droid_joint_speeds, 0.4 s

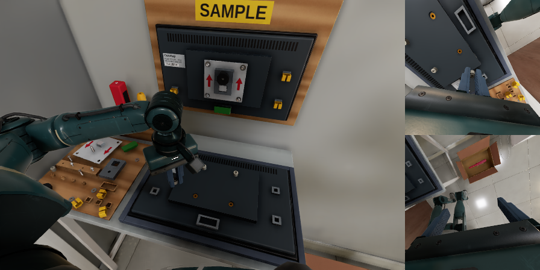R joints 107 78 -74 126 -67 114 -127, 305 -325 317, 0 -1 -100, 0 -100 1, 110. L joints 55 56 -59 129 76 -102 118, 346 217 121, -1 0 -100, -79 62 1, 12. Torso joints 395. Base. Head 24 41. Camera 106 34 531, 69 31 -66, 41 -91 0

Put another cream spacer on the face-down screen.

[-0.01, 0.00, 0.00, 0.01, -0.01, -0.01, 0.00, 0.00, 0.46, -0.87, -0.59, -0.46, -0.07, 0.05, 0.09, 0.93, 0.003, 0.000, 0.000, 0.000, 0.00, 0.00]
